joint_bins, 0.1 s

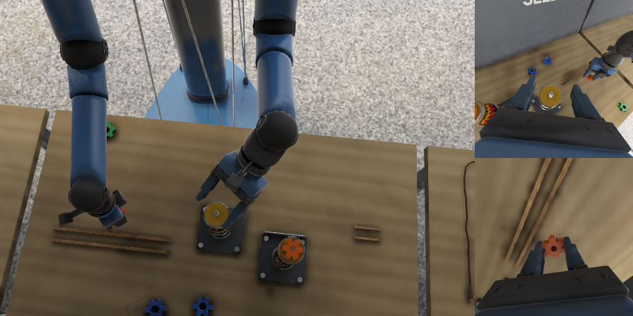R joints -3 14 73 0 -86 -120, 517 -193 63, 0 0 -100, -84 -55 0, 39. L joints -3 4 114 32 -81 141, 551 77 291, 51 -55 -67, -74 -68 0, 69. Torso joints 821. Base. Camera 733 128 1220, -30 0 -95, 2 100 -1

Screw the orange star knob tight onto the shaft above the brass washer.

128 128 129 128 127 128 80 128 128 129 128 127 128 188 128 128 128 128
